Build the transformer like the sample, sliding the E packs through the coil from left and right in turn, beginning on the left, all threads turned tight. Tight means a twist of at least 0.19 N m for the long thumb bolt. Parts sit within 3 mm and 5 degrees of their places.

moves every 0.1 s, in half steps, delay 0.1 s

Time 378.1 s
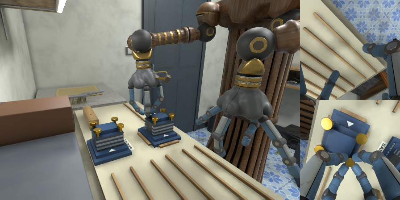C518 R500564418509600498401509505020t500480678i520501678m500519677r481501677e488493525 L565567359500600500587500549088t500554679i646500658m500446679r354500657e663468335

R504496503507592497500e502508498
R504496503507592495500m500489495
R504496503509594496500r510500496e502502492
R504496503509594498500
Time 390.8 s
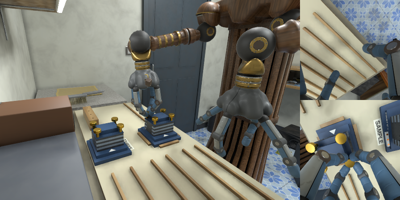C518 R500565418511599496418512556018t500481678i517495677m505518677r481505677e489498525 L565567359500600500587500549088t500554679i646500658m500446679r354500657e663468335

R501496506502522498500t501513493i484516490m486484490r518483489
R503496505504536499500e502498492
R503498505504528499500
Rt501514492i485504491m490485491r520487488
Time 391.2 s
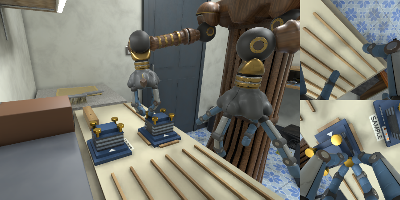C518 R499565418511599496429511570019t500479679i514510675m497517676r480500678e489498525 L565567359500600500587500549088t500554679i646500658m500446679r354500657e663468335

R504498503i491494495m495486492
Ri494488498m500487493r518496489
Rt500512494i496496498m500490495r514499492
R504498503500496500500t500504498i498498499m500497498r505500497
R504496503500492500500t500499500i500501500m499500500r499500500
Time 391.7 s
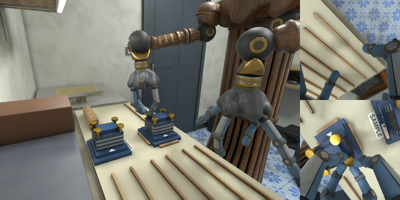C518 R499565418512599497430511570019t500478679i513512674m495517676r481495677e489498525 L565567359500600500587500549088t500554679i646500658m500446679r354500657e663468335

R504494501500492500500i501500500m499501500r499500500
R504492503498486502500t500498500i502499500m499502500r498500500
R502494502493456503500t500498499i502499499m500502499r498500499
R502496502489422502500t500498500m500501499r498500500e499490496
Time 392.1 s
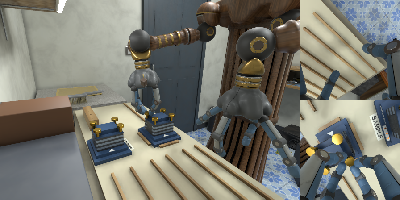C518 R500564418511599497422511562024t500476679i515514674m494520677r479495678e489498525 L565567359500600500587500549088t500554679i646500658m500446679r354500657e663468335

R502498502489408502500t500499500i501499500
R500496502489406504500
R502498502489406504500e501496496
R502498502489406502500
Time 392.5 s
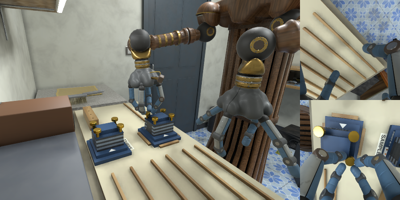C518 R500564418511599497401511497026t500475679i516513674m495520676r477495678e489496525 L565567359500600500587500549088t500554679i646500658m500446679r354500657e663468335

R501500504491424502500t500505500i503487505m505500503r502505501e501496496
R501504504496462501500t500511500i498488505m505495503r508505501
R501506504t500501499i505490502m504502501r500504500
R503506505500506500500t500502497i495495496m502496496r505501496
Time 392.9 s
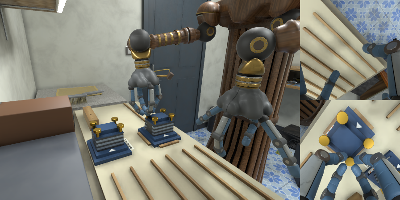C518 R500564418512599496412509454021t500480680i520504680m498520679r480499679e489495525 L565567359500600500587500549088t500554679i646500658m500446679r354500657e663468335

R502504502502526498500t500502496i491499493m501495495r505500495
R502500502507556497500t500507497i486501494m500490496r509500496e502502490
R502498502511580498500t500508498i486502494r509499497
R501498504511590498500t500508497i485505493m499490496r511497496
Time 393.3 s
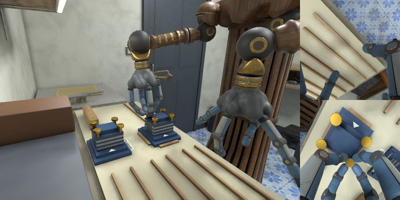C518 R500565418511599497401511491020t500480678i519500678m502519678r480502678e489496525 L565567359500600500587500549088t500554679i646500658m500446679r354500657e663468335

R501500504511590498500t500509496i484508491m496488494r512494494e503506494
R501500504509590496500t500509495i483508491m494487493r513490493
R501500504507572497500t500510495i482508490m491487493r514487493
R501500504504538499500t501511494i482507489m490486492r515487491
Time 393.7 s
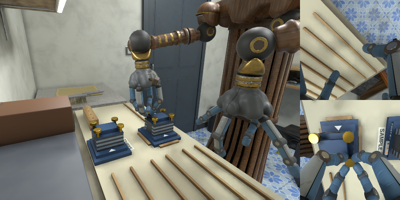C518 R499565418512599496413512547019t500480678i518503678m504518677r481504678e489498525 L565567359500600500587500549088t500554679i646500658m500446679r354500657e663468335

Rt501512494i481506489r517486491
Rt501513493i480507488m490486492r518486490
Rt501514492i480507487m489485491r519486489
R503498505500510500500t501515492i479505487m489484491r520485488
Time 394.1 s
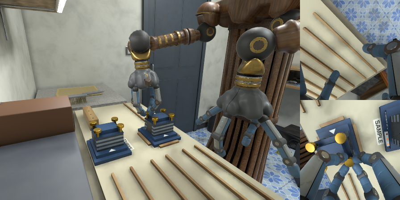C518 R499565418511599497418511556019t500479679i516508676m502518677r481503678e489499525 L565567359500600500587500549088t500554679i646500658m500446679r354500657e663468335

R504500503502528498500t501515492i483500490m492484491e501498496
R504500503504534499500t501516491i490495494m500486492
R504500501502520500500t501517491i494491498m504488494
R502500498500506500500t501517491i495490498m505489494r518494489
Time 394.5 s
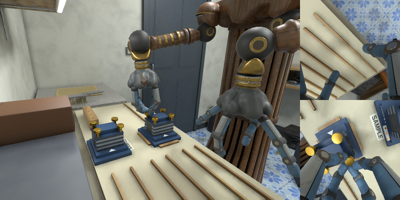C518 R500565419511599497429510570017t500478679i509514672m492515675r482495677e489498525 L565567359500600500587500549088t500554679i646500658m500446679r354500657e663468335

Ri494489498m505489494r518495490
Ri494487497r518496489
R502500498500498500500t500510495i496496498m503494496r510498494
R502498498498494500500t500501500i499500500m500499500r501500500
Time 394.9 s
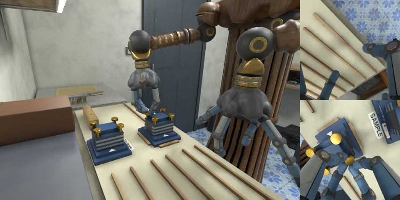C518 R500564419511599497430510570017t500478679i510514672m493515676r482496677e489498525 L565567359500600500587500549088t500554679i646500658m500446679r354500657e663468335

R500498498498492500500t500499500i501500500m500501500r499500500
R500496500498492502500t500498500i502499501m500501500r499499500
R502494500496474501500t500498499i503499500m501502499r499499499
R502494500491440502500t500497499i504498500m501502499r498499499
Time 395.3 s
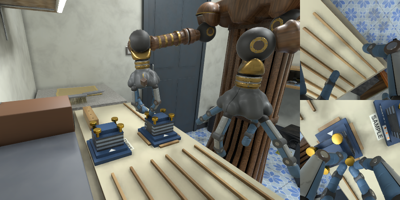C518 R500564418511599497422511562022t500476679i511516673m492518676r480496678e489498525 L565567359500600500587500549088t500554679i646500658m500446679r354500657e663468335

R502494500489414504500t500498500i504498500m501502499r497499499e499488494
R502494502489406504500m502502500r498500500
R502494502489406502500
R501496504489408502500m501500500e500490492
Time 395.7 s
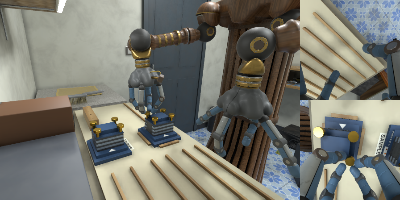C518 R500563418511599497401511498027t500474679i515514673m493520676r477495677e489497525 L565567359500600500587500549088t500554679i646500658m500446679r354500657e663468335

R499494504489410504500m500499500
R499496504493438503500i501500501m500500501
R502498502i506494504m503503502r499502501
Ri508490505m505504502r498503501
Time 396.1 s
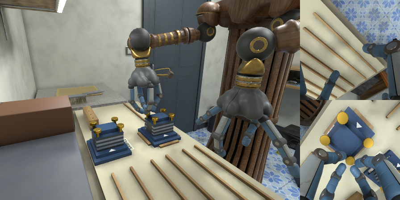C518 R500563418511599497411509454027t500474679i517513674m494521677r477496678e489495525 L565567359500600500587500549088t500554679i646500658m500446679r354500657e663468335

R502498502500500500500i508490504m505504502r498504501
Ri505493503
Ri503496502m502502501
R501502504
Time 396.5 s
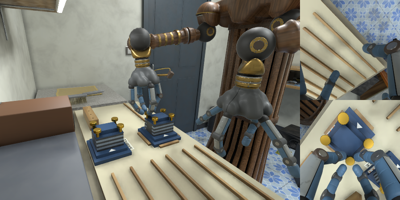C518 R500563418511599497412509454031t500474679i524502679m499524678r475500679e489495525 L565567359500600500587500549088t500554679i646500658m500446679r354500657e663468335

R501508504t500503499i499498500m501499500r501500500
R502510502498500500500t500508500i493499500m500493500r507500500
R502506502t500510500i491499500m500491500r509500500
R501502504500504500500t500504498i493500497m500493497r507500497
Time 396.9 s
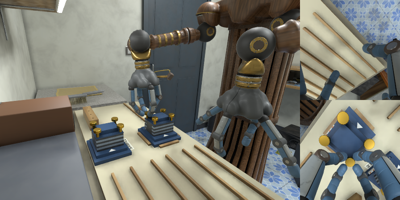C518 R500564418512599496411509454021t500480680i521500680m500521680r480500680e489496525 L565567359500600500587500549088t500554679i646500658m500446679r354500657e663468335

R501502504502508500500t500510493i484500490m500485491r515500491
R502502502504532499500t500516488i475500483m500476483r523500484e502498492
R502500502507560497500m500476485
R501498504504550499500t500511494i482502490m498483490r515499491
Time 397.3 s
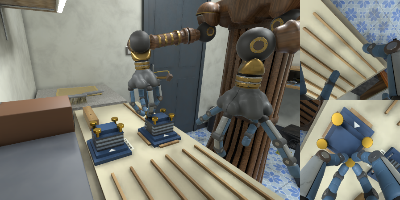C518 R500565418512599497402511482019t500481677i520497678m504519677r482502677e489496525 L565567359500600500587500549088t500554679i646500658m500446679r354500657e663468335

R502496502502520500500t500512493i479504488m495481489r517497490
Rt500514492i476506485m493479487r518495489
R500498502500502500500t500516491i473506483m493476485r521495487
hold
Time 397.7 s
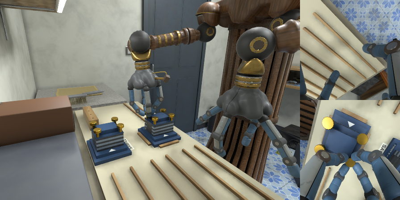C518 R500565418512599496402511486019t500481677i520497678m503519677r482502677e489497525 L565567359500600500587500549088t500554679i646500658m500446679r354500657e663468335

Ri474506484r521495487
R500498502502520500500i474507484m493476485r521494487
R502498502504542499500
R502498502504536499500e502498492
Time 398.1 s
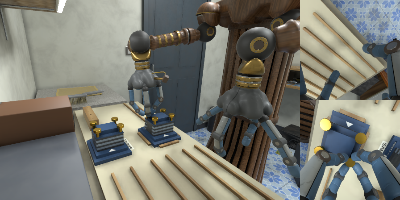C518 R500565418512599496401512501019t500481677i520497678m503519677r482502677e489498526 L565567359500600500587500549088t500554679i646500658m500446679r354500657e663468335

Rt501516491i474508483m492476485r521493487
hold
hold
hold
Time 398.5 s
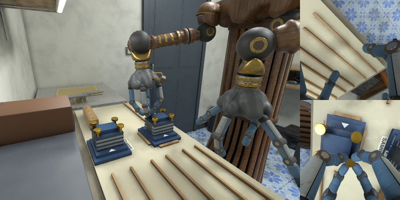C518 R500565418512599497401512507019t500481677i519498678m502519677r482501677e489497525 L565567359500600500587500549088t500554679i646500658m500446679r354500657e663468335

R500498502502516500500
R500498502502528500500t501516491i475508484r522493486
R499498504502520500500
hold
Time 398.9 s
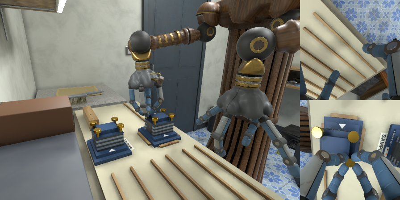C518 R500565418511599496402512519019t500481678i519498677m502519677r482500677e489497525 L565567359500600500587500549088t500554679i646500658m500446679r354500657e663468335

R500498502500504500500
hold
hold
R501498504502516498500t501516490i475509484m493476485
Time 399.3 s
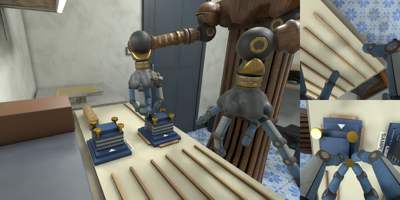C518 R500565418511599496403512520019t500481678i519499677m501519677r481500677e489498525 L565567359500600500587500549088t500554679i646500658m500446679r354500657e663468335

R501498504504528499500
R500496502502520500500
R501496504500508500500t501516491r522492486
hold
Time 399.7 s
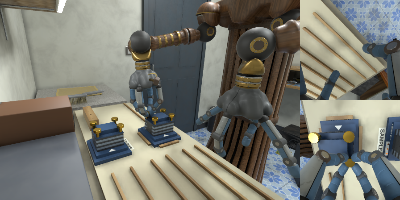C518 R500565418511599496406512532019t500481677i519499677m501519677r481500677e489498526 L565567359500600500587500549088t500554679i646500658m500446679r354500657e663468335

hold
R501498504504526499500e502496490
R501498504507544497500t501516490i475509485
R499498504504532499500t501516490
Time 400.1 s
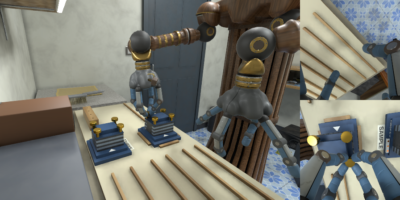C518 R500565418511599497412511547019t500481678i519499677m501519677r481499678e489498525 L565567359500600500587500549088t500554679i646500658m500446679r354500657e663468335

Rt501516490m493476485r523492485
Rt501516491i476509485
hold
R501498504500506498500
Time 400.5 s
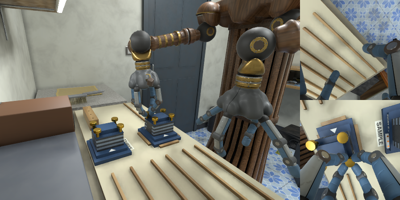C518 R500565418511599496415511551019t500481678i519499677m500519677r481499678e489498525 L565567359500600500587500549088t500554679i646500658m500446679r354500657e663468335

R501498504502518498500
R501498504504526499500
R501498504504520499500
hold
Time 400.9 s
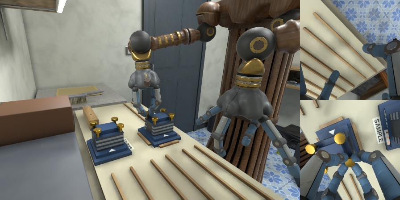C518 R500565418511599497422511561019t500481678i519499677m501519677r481499678e489499525 L565567359500600500587500549088t500554679i646500658m500446679r354500657e663468335

R501498504500504500500t501516491i476510485
Rt501516491m492477485
Rt501516490
Rt501516490
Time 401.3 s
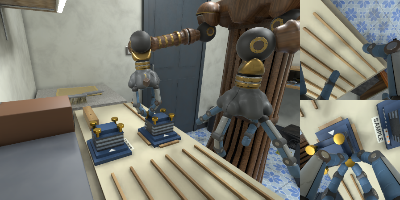C518 R500565418511599496422511562019t500481678i519499677m500519677r481499678e489499526 L565567359500600500587500549088t500554679i646500658m500446679r354500657e663468335

Rt501517490
R501496504502504498500t501516490
R501496504502516498500t501516490
R501498504504528499500t501516490e502496492
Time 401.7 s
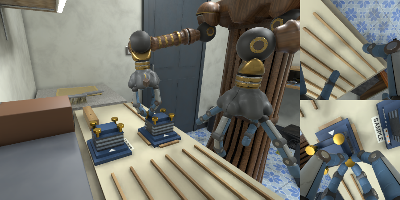C518 R500565418511599496425511565019t500481677i519500677m500519677r481499678e489499525 L565567359500600500587500549088t500554679i646500658m500446679r354500657e663468335

R501496504504522499500t501516491i477509486r524493484
Rt501516491
Rt501516491
Rt501516491
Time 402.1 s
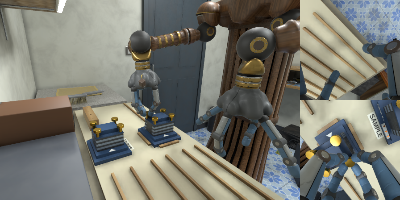C518 R500565418511599497431510572019t500481677i519500677m499519677r481499678e489499525 L565567359500600500587500549088t500554679i646500658m500446679r354500657e663468335

Rt501516490m494477485
Rt501516490r524494484
Rt501516490i477508486
Rt501516491
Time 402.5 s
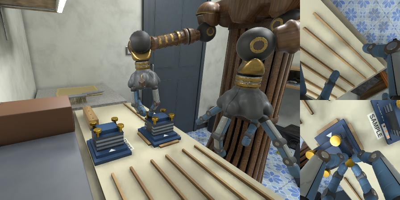C518 R500565418511599497431510572019t500481677i519500677m499519677r481498678e489499525 L565567359500600500587500549088t500554679i646500658m500446679r354500657e663468335

hold
hold
R501496504500498500500t501512493i483504490m497482489r519497488
R501494504500494500500t500504498i494502497m499494497r507499497
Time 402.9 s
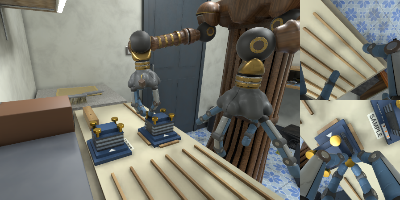C518 R500565418511599497430510571019t500481677i518500677m498519677r480498678e489499525 L565567359500600500587500549088t500554679i646500658m500446679r354500657e663468335

R501492504500494500500t500499500i501500500m500501500r499500500
R501490504498488500500t500499500i501500500m500501500
R501490504494456501500t500499499i501500499m500502499r499500499
R501494504491424502500t500499499i501500499r499500499e499492494
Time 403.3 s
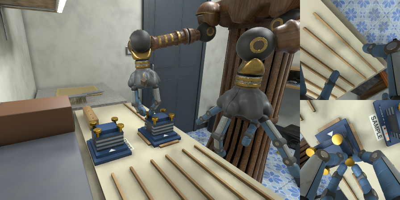C518 R499564418511599496419511558023t500478678i521501678m498521677r479498678e489498526 L565567359500600500587500549088t500554679i646500658m500446679r354500657e663468335

R502496502491410502500m500502500r498500500
R502496500489408502500e500488490
R502494502489408502500r499500500
R501494504489410504500i501500500r499501500
